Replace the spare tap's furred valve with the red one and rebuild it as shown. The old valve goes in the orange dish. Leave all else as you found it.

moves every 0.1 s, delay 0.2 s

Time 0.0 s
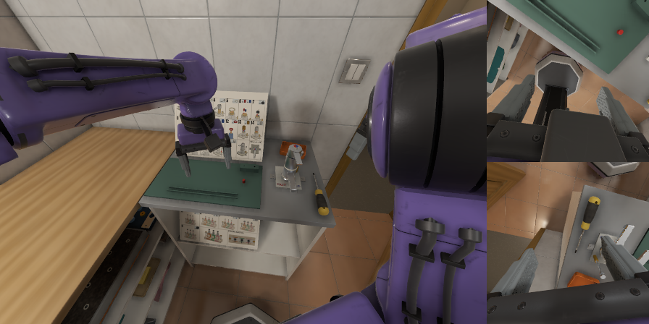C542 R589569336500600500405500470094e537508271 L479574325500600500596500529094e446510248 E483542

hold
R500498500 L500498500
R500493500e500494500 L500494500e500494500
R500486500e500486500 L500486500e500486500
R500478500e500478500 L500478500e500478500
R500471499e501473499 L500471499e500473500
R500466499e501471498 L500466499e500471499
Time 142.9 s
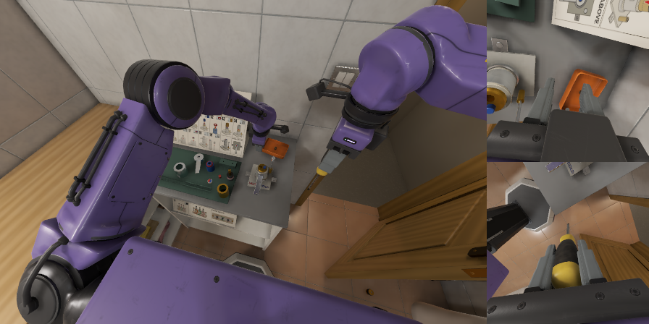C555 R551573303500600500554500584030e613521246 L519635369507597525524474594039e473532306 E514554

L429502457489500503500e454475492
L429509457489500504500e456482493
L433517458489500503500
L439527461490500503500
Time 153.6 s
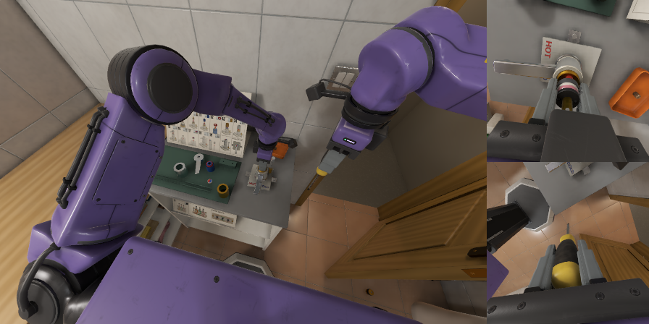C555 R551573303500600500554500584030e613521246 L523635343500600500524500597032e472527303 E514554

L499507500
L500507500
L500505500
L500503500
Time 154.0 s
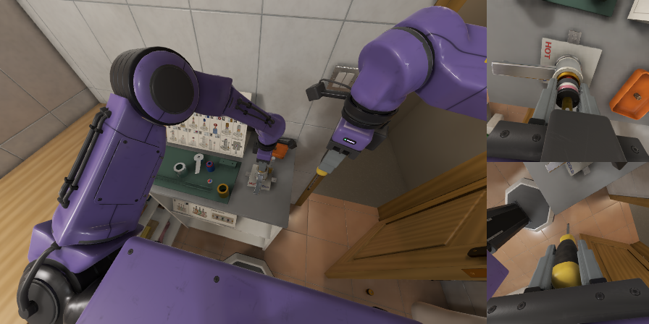C555 R551573303500600500554500584030e613521246 L523637343500600500524500597032e473528303 E514554

hold
hold
L500500500
hold
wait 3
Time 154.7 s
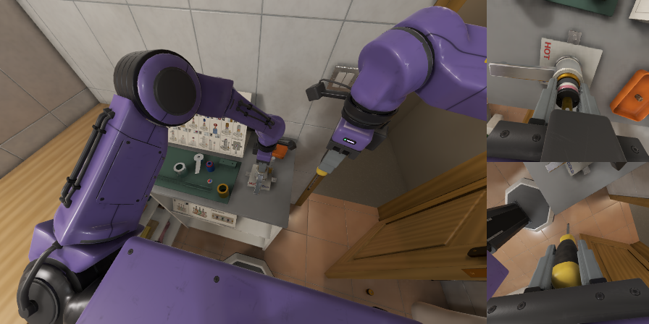C555 R551573303500600500554500584030e613521246 L523638343500600500524500597032e473528303 E514554

hold
L500500500500500500514
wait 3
L500495500
L500483500
L500468500
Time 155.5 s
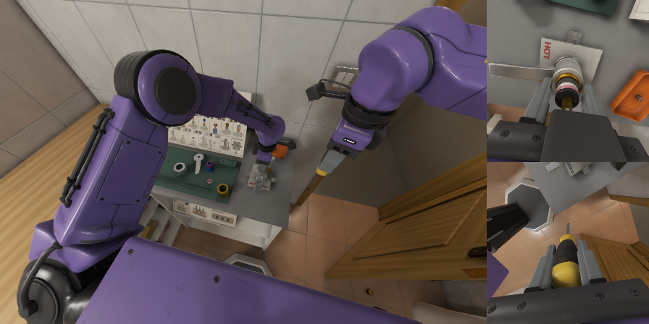C555 R551573303500600500554500584030e613521246 L523638343500600500524500597046e473528303 E514554

L500456499
L497454499
L489465501
L475481504500500500506e478486497
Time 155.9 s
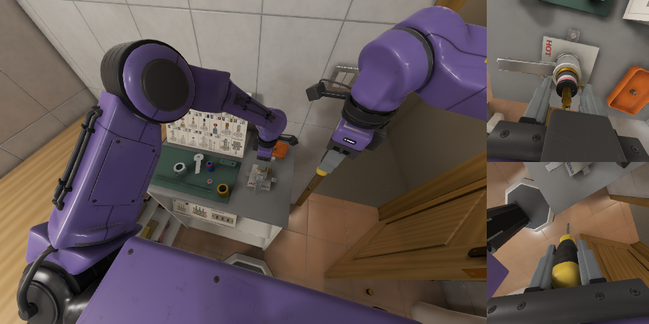C555 R551573303500600500554500584030e613521246 L523628343500600500524500597046e470522300 E514554

L455498508e469490503
L437509512e460492506
L424516514e455494508
L419520514e454497508
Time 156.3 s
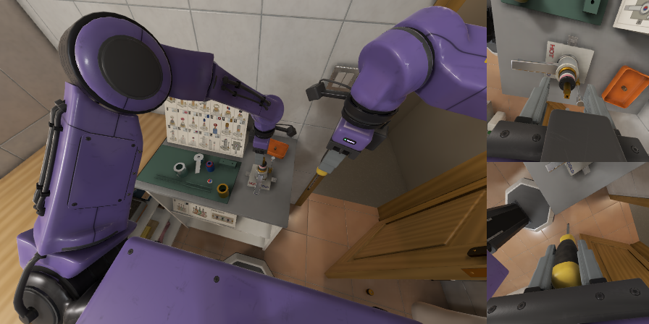C554 R551573303500600500554500584030e613521246 L517622344500600501524499597052e465519299 E514554

L418523514e454501509
L419527514e456506509
L421531514e457511511
L427535512e463515512
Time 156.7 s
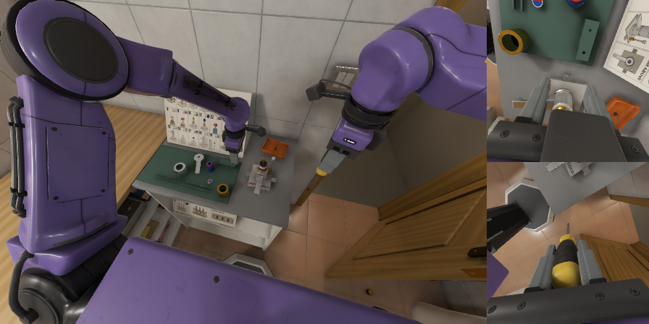C555 R551573303500600500554500584030e613521246 L493628349501600500524499597052e450517301 E514554

L442536509e473517513
L460532506500501501500e484517512
L479521503
hold
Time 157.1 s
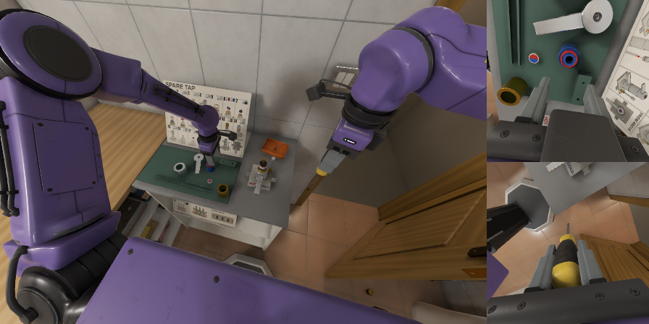C555 R551573303500600500554500584030e613521246 L468639353501600500524500597052e437523306 E514554

L498503500
hold
hold
L500511500
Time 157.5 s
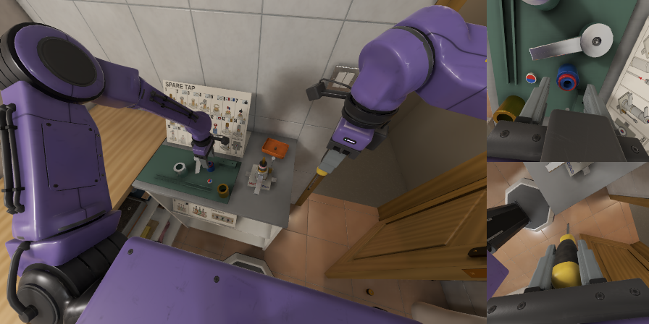C555 R551573303500600500554500584030e613521246 L464643353500600500525500597052e435524307 E514554

L500521500
L500531500
L500532500
L500524500
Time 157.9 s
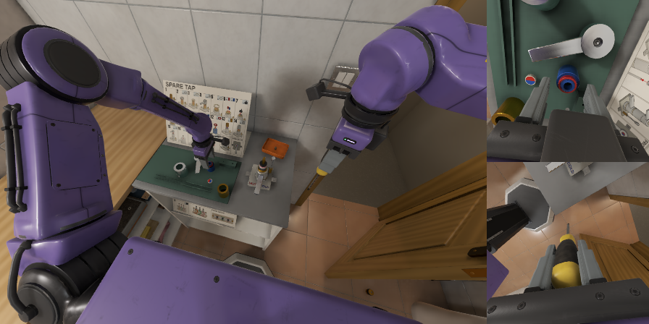C555 R551573303500600500554500584030e613521246 L464645353500600500525500597052e437526308 E514554

L500513500500500500479
hold
hold
hold
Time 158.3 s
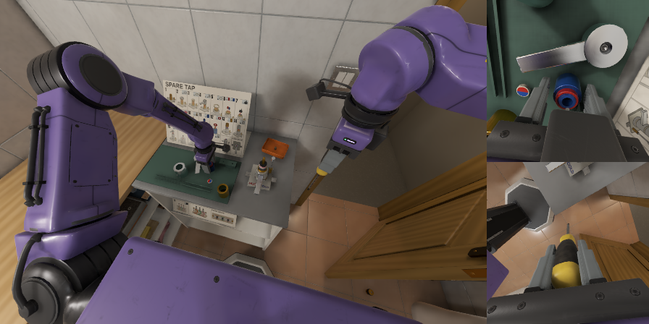C555 R551573302500600500554500584030e613521246 L464654353500600500525500597037e439531311 E514554

L501498500
L502489500500500500493
L505475499
L515458497e497475483
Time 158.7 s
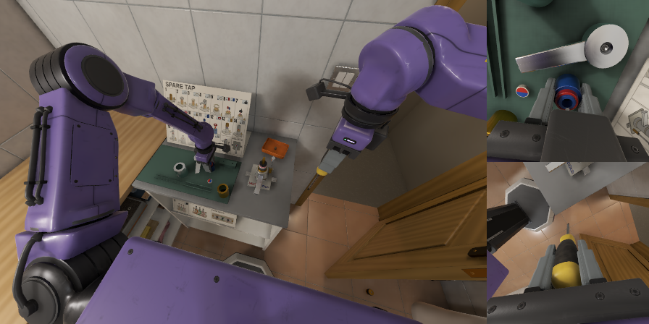C555 R551573303500600500554500584030e613521246 L464654353500600500525500597037e439531312 E514554

L527446494e501470478
L541442492500500500500e509470476
L552443490e518473477
L560449489e525478480
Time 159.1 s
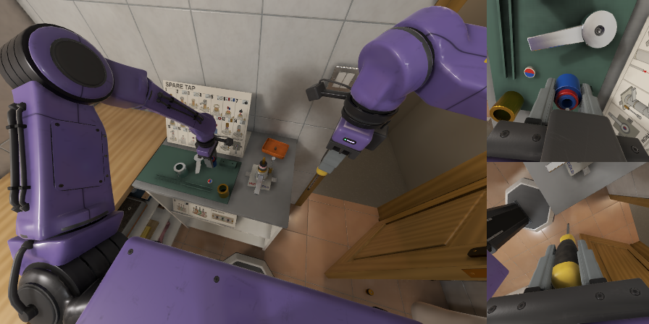C555 R551573303500600500554500584030e613521246 L471639352500600500525500597037e440522305 E514554

L566453488e530483483
L569459487e533488486
L572464486e536493488
L574471485e540498491
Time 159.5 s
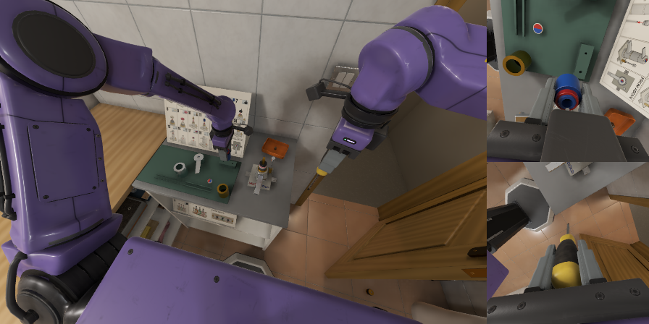C555 R551573303500600500554500584030e613521246 L488625350499600500525500597037e445517300 E514554

L575477486e542503493
L567488487e540508497
L556500490
L536514493
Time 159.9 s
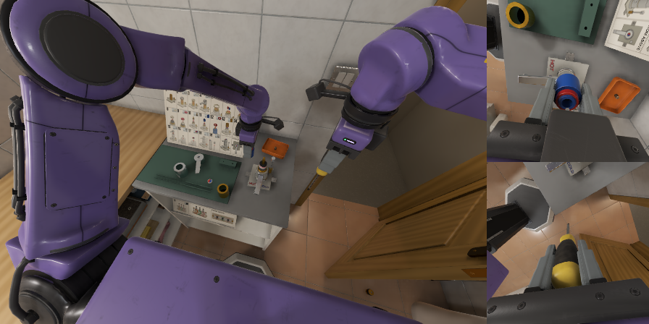C555 R551573303500600500554500584030e613521246 L513615345499600500525500597037e461516297 E514554

L519524497
L507529499
L501530500
L500521500
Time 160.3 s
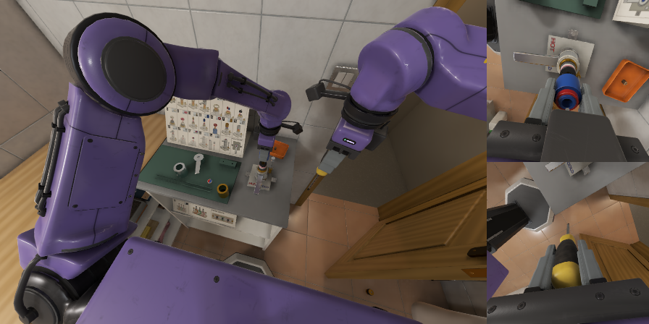C555 R551573303500600500554500584030e613521246 L523620343499600500525500597037e468519298 E514554

hold
hold
L499501499
hold
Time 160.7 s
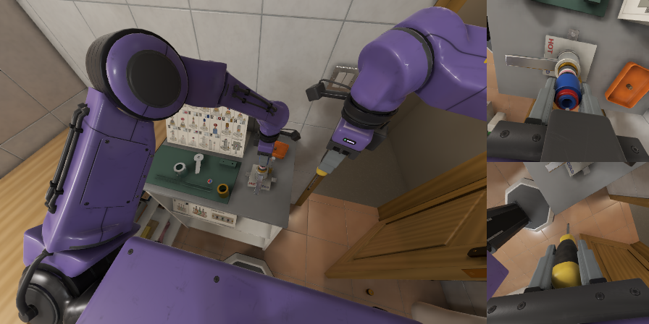C555 R551573302500600500554500584030e613521246 L523626343500600500525500597037e470522299 E514554

hold
L500501500
L500503500
L500506500
